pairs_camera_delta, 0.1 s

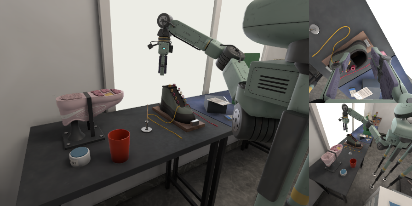R 43 -175 904, -5 93 35, 7 -35 93, 48. Base. Camera 383, 3 -94 -34

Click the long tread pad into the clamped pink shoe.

position x=+32 y=-3 z=+41 rotation rx=+1.2 ry=-7.0 rz=-2.6 grip=+2 | base forward=+0 left=+0 turn_left=+0.0
